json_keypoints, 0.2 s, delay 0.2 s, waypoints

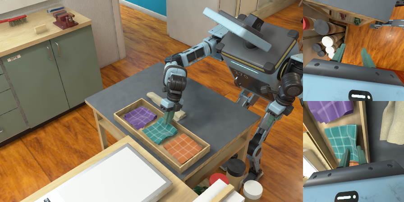R 676 -72 902, 34 0 -94, -94 0 -34, 22. L 432 330 1011, -1 -17 -99, -100 1 1, 49. Base. Camera 1403 745 1890, -48 -62 -62, -76 65 -6
{"right": {"points": [635.6, -72.4, 1014.6, 695.9, -72.3, 908.8, 656.4, -72.3, 894.6]}, "left": {"points": [432.6, 350.4, 1129.3, 397.2, 330.0, 1011.3, 466.5, 329.4, 1010.9]}, "base": [0.0, 0.0, 0.000]}

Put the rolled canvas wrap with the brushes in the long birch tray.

{"right": {"points": [622.7, -85.6, 1051.3, 684.2, -85.5, 945.8, 641.8, -85.5, 930.7]}, "left": {"points": [433.2, 350.3, 1129.3, 397.1, 329.9, 1011.5, 466.5, 329.4, 1010.7]}, "base": [-0.2, 0.2, 0.000]}
